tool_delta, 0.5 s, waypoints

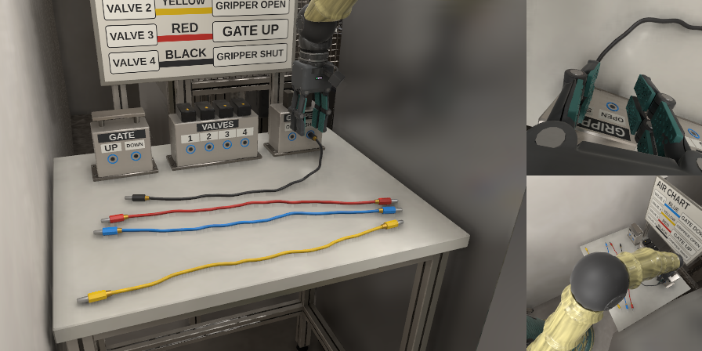R 118 411 1079, 0 100 0, -90 -1 -44, 46. Base. Camera 511, 1 45 89, 100 -3 0

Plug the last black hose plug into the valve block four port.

R516691496500501438500 B500500500
